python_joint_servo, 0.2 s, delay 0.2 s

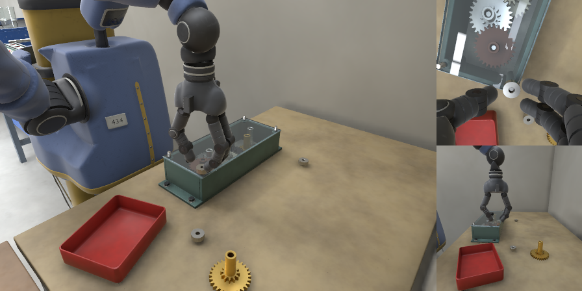R joints 143 30 -114 120 -72 41 161, 591 -101 940, 0 -1 -100, 97 26 0, 31, tips 0 -28 176, 15 26 178, -15 27 178. Torso joints 353. Base. Camera 1000 -501 1283, -58 65 -48, 74 67 0
arm.servo_j([2.503, 0.521, -1.994, 2.088, -1.265, 0.720, 2.813])
arm.gripper.move(0.031)
arm.move_thumb(0.000, -0.028, 0.176)
arm.move_index(0.015, 0.026, 0.178)
arm.move_middle(-0.015, 0.027, 0.178)
torso.move(0.353)
base.move(0.000, 0.000, 0.000)

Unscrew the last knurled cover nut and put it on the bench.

arm.servo_j([2.483, 0.525, -1.989, 2.096, -1.264, 0.701, 2.879])
arm.gripper.move(0.032)
arm.move_index(0.015, 0.027, 0.178)
